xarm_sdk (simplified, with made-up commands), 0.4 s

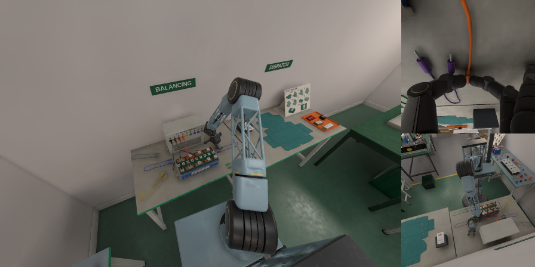R 719 -242 11, 5 -38 -92, 100 2 5, 4, tips 0 -15 157, 30 119 162, 0 12 160, -30 99 174. Camera 17 176 955, 67 -23 -71, -33 -94 0
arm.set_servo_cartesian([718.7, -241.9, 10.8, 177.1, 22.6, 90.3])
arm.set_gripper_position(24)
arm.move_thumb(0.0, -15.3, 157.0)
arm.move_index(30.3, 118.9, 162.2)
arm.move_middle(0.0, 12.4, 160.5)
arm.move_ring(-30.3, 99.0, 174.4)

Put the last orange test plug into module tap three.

arm.set_servo_cartesian([751.7, -242.6, 40.9, 177.2, 22.9, 103.4])
arm.set_gripper_position(0)
arm.move_thumb(0.0, 1.6, 146.3)
arm.move_index(30.3, 105.9, 171.3)
arm.move_middle(0.0, -15.1, 140.2)
arm.move_ring(-30.3, 94.2, 175.9)
